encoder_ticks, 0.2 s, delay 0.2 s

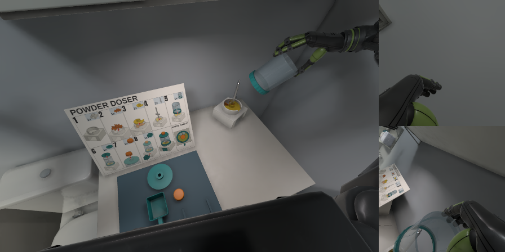R joints 80 74 -63 60 145 -84 -70, 493 -442 1167, 24 48 -85, 43 73 53, 96, tips 15 -11 123, 22 103 125, 4 98 126, -12 97 122, -28 97 106. L joints -1 45 74 114 88 -55 58, 328 543 1350, 82 -55 17, -48 -81 -34, 96, tips 15 12 123, 21 -106 124, 4 -106 125, -13 -107 122, -28 -104 102. Torso joints 462. Base. Head -10 53. Camera 94 -15 1422, 59 -11 -80, -18 -98 0
2961,2888,1334,2727,3699,1097,1247,96,15,-11,123,22,103,125,4,98,126,-12,97,122,-28,97,106,2039,2562,2889,3349,3054,1419,2703,96,15,12,123,21,-106,124,4,-106,125,-13,-107,122,-28,-104,102,462,0,0,2048,1931,2654

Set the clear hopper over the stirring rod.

2963,2800,1331,2759,3628,1132,1239,82,14,14,126,21,85,129,4,85,125,-12,97,122,-27,97,106,2039,2562,2889,3349,3054,1419,2704,96,15,12,123,21,-106,124,4,-106,125,-13,-107,122,-28,-104,102,462,0,0,2048,1931,2654
